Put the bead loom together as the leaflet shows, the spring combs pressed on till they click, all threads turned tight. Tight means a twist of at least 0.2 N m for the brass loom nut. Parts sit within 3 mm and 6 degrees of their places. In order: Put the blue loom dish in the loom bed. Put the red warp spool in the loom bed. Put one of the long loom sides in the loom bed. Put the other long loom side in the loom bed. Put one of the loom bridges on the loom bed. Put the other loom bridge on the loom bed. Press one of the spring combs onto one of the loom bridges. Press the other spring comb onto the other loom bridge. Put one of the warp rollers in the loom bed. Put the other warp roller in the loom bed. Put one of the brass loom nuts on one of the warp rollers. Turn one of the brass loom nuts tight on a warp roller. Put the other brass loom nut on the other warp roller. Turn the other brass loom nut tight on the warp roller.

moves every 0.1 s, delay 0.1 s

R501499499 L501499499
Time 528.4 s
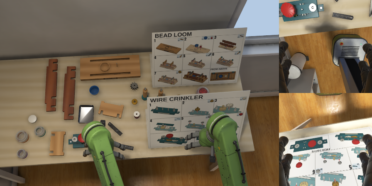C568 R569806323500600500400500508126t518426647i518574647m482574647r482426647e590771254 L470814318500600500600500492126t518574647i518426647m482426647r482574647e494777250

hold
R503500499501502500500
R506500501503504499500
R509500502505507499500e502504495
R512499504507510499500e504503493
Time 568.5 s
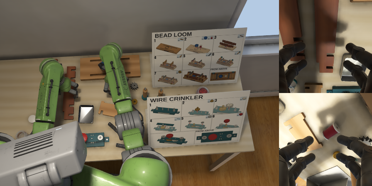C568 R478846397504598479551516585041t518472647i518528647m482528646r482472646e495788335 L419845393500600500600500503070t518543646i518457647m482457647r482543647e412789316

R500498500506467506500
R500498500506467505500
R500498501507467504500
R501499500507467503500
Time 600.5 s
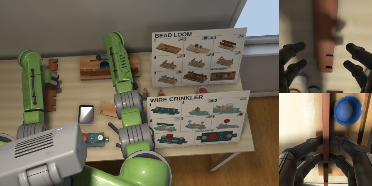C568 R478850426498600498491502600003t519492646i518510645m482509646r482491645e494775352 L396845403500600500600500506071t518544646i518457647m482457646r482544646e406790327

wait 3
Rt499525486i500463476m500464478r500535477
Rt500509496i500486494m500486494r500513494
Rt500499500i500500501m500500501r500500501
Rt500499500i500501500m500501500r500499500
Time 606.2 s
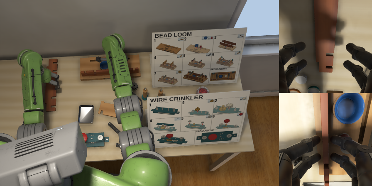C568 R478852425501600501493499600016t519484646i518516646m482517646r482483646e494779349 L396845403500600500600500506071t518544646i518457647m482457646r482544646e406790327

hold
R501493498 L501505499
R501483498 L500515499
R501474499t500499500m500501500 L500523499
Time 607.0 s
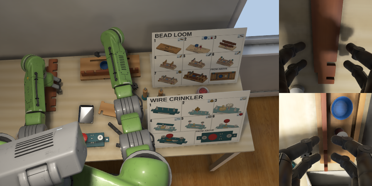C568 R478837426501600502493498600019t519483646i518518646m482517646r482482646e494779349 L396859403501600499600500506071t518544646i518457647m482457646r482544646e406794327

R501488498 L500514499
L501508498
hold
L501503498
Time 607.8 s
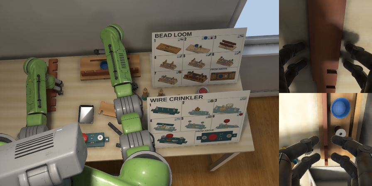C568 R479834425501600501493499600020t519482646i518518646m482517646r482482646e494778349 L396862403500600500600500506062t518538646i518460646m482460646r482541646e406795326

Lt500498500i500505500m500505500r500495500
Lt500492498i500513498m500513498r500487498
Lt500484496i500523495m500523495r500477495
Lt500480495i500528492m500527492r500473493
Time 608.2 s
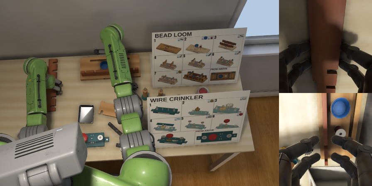C568 R478834425501600501493499600020t519482646i518518646m482517646r482482646e494778349 L396862403499600500600501506048t518532646i518467646m482467646r482532645e406796326

Lm500526493r500476494
R501499499 Lt500482495
Li500526493
Lt500483495
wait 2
R508499487t500493500i500507500m500507500r500493500 L501493498
R516499475t500488500i500512500m500513500r500488500 L501482498
R521500468t500484500i500516500m500517500r500484500 L502469498i500525493m500524493r500478494
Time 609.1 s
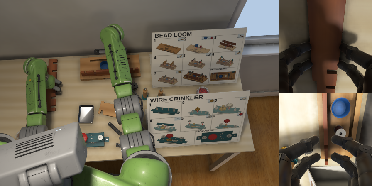C568 R480834423501600501493499600027t519478646i518521646m482521646r482479646e496783345 L396861403500600500600500506047t518531646i518468646m482468646r482531646e406795326

R520499470t500483500i500518500m500518500r500482500 L504462495
R514499480t500483500i500518500m500518500r500482500 L508458491
Rt500483500i500518500m500518500r500481500 L511457488t500484496i500524494m500523494
Rt500483500i500518500m500518500r500482500 L511463488
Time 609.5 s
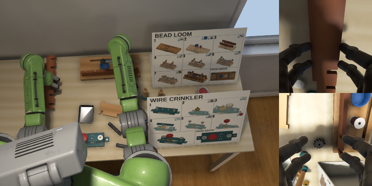C568 R487834413501600502493498600071t519456646i518543647m482543647r482457647e499789338 L398845401500600501600500506047t518531646i518468646m482468646r482531646e407790323

R500501499t500483500i500518500m500518500r500482500 L509471491e503491497
Rt500481500i500518500m500518500r500482500 L505483494
Rt500484501i500517500m500517500r500483500 L502493497
Li500523494r500479495
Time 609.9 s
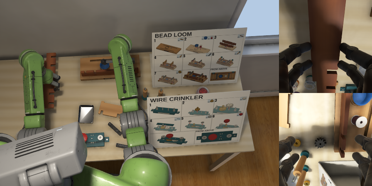C568 R487834413501600501493499600118t519432647i518566647m482566647r482433647e499789338 L401836398500600501600500506047t518531646i518468646m482468646r482531646e408787322

Rt500496500
hold
Rt500500499 B500501501
B504508510
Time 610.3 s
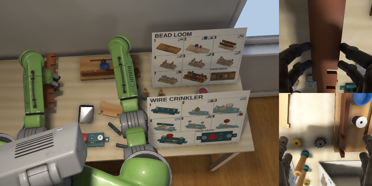C568 R487834413501600501493499600126t519426647i518574647m482574647r482426647e498789338 L401836398500600500600500506047t518531646i518468646m482468646r482531646e408787322

B509522526
B514536541
R493500502 B516544550
B517543550
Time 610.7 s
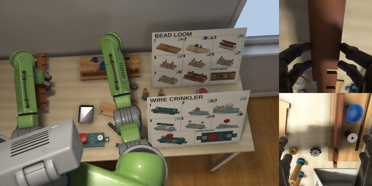C568 R467834420500600501485499599126t519426646i518574647m482574647r482426647e479789348 L382835398499600500599501514047t518531646i518468646m482468646r482531646e390787323

B514535540
B508520523
hold
hold
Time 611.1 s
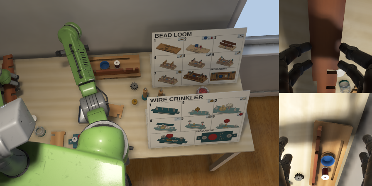C568 R436835427503600501476500597126t519426646i518574647m482574647r482426647e464790354 L354837396501600500597499524047t518531646i518468646m482468646r482531646e377787322

hold
hold
hold
hold
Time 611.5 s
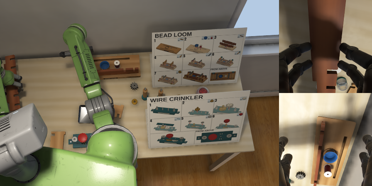C568 R441834426501600501476499597126t519426646i518574647m482574647r482426647e464789354 L359835395499600500597501523047t518531646i518468646m482468646r482531646e378787322

hold
hold
hold
hold
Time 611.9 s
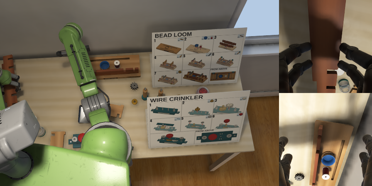C568 R438834426501600501476499597126t519426646i518574647m482574647r482426647e464789354 L357836396500600500597500523047t518531646i518468646m482468646r482531646e377787322

R511500502500502500500
R522500506500504500500
R535500510500506501500 Lt500485496m500522495
R543500512499507501500
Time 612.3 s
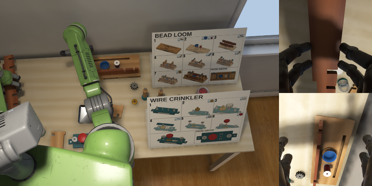C568 R445834428501600501480499598126t519426646i518574647m482574647r482426647e468789355 L357836396500600500597500523047t518531646i518468646m482468646r482531646e377787322

R548501512499508501500
R547502512500508500500
R538509509500506500500
R526516506500504500500 Li500522494m500521494r500480495
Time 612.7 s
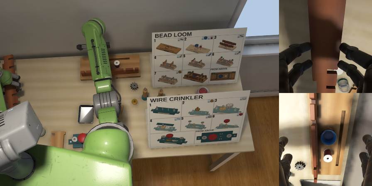C568 R463835433500600500490500600126t519426646i518574647m482574647r482426647e476788358 L357836396500600500597500523047t518531646i518468646m482468646r482531646e377787322

R513520503
R505518501
R501511499
hold
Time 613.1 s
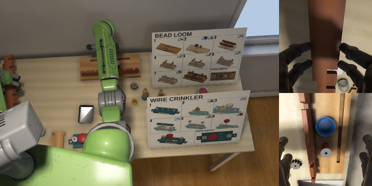C568 R468843435500600500493500600126t519426646i518574647m482574647r482426647e477790358 L357836396500600500597500523047t518531646i518468646m482468646r482531646e377787322

hold
hold
hold
R499500499
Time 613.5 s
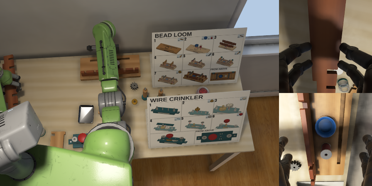C568 R468844435500600500493500600126t519426646i518574647m482574647r482426647e477790358 L357836396500600500597500523047t518531646i518468646m482468646r482531646e377787322

hold
R499500499
hold
hold
hold
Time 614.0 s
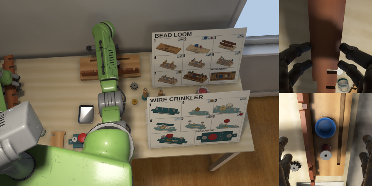C568 R468844435500600500493500600126t519426646i518574647m482574647r482426647e477790358 L357836396500600500597500523047t518531646i518468646m482468646r482531646e377787322

R500509498
R500519498500501500500
R500525498
R500524499
R499521499
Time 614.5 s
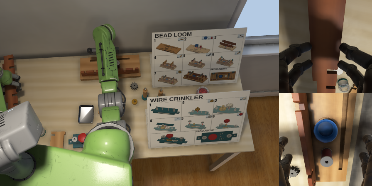C568 R468852435500600500494500600126t519426646i518574647m482574647r482426647e477791358 L357836396500600500597500523047t518531646i518468646m482468646r482531646e377787322

R500518499
R500515499
R501513499
R500508499
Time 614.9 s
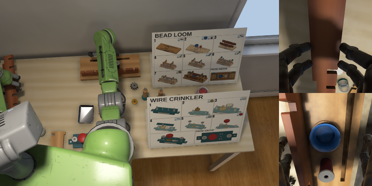C568 R468860435500600500494500600126t519426646i518574647m482574647r482426647e477792358 L357836396500600500597500523047t518531646i518468646m482468646r482531646e377787322

hold
hold
Rt500504501i500497500m500497500r500503500
Rt500509501i500492500m500491500r500509500
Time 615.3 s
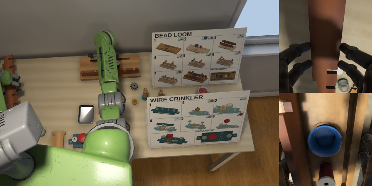C568 R468861435500600500494500600126t519427647i518573647m482573647r482427647e477792358 L357836396500600500597500523047t518531646i518468646m482468646r482531646e377787322

Rt500507501i500496501m500496501r500504501
Rt500508502i500488503m500488503r500512503
Rt500496499i500497499m500502499r500502499
Rt500498499i500501499m500501499r500498499
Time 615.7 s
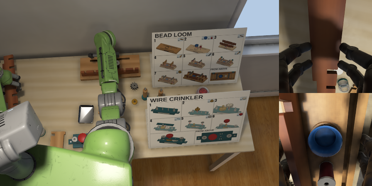C568 R468861435500600500494500600118t519433648i518566648m482567648r482434648e477792358 L357836396500600500597500523047t518531646i518468646m482468646r482531646e377787322

Rt500508502i500489503m500488503r500511503
Rt500519504i500474505m500473505r500527505
Rt500523503i500466503m500466503r500535503
Ri500467503m500467503
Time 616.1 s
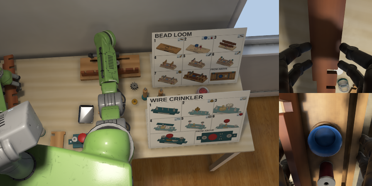C568 R468861435500600500494500600114t519435648i518565648m482565648r482435648e477792358 L357836396500600500597500523047t518531646i518468646m482468646r482531646e377787322

Rr500533503
Ri500467503
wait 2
R491500496500499500500
R482500492500498500500
R475500490500497500500
R474500490500497500500
